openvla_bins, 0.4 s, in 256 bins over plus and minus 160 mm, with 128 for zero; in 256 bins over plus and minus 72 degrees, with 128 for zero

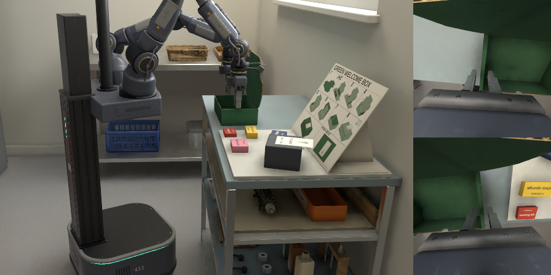R 125 -136 1756, -2 94 34, 10 34 -94, 26. L 99 -215 1976, -2 94 34, 10 34 -94, 26. Base. Camera 554, 2 -94 -34

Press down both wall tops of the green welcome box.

128 145 127 128 128 128 61 126 140 140 128 128 128 61 128 128 128
